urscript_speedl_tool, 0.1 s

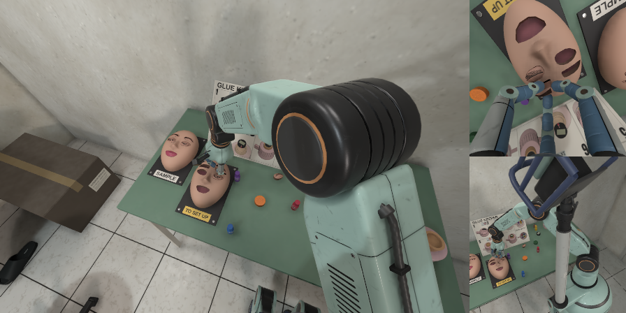R -61 609 388, -12 99 4, -19 -6 98, 15, tips 0 -15 146, 13 8 146, -14 8 146. Base. Camera 707, 0 82 58, 100 0 0

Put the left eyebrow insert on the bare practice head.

speedl(in_tool([-0.008, 0.000, 0.034, -0.06, 0.01, 0.02]), a=5)
rq_move(255)
set_thumb([0.000, 0.000, 0.000])
set_index([0.000, 0.000, 0.000])
set_middle([0.000, 0.000, 0.000])
set_base([0.000, 0.000, 0.00])
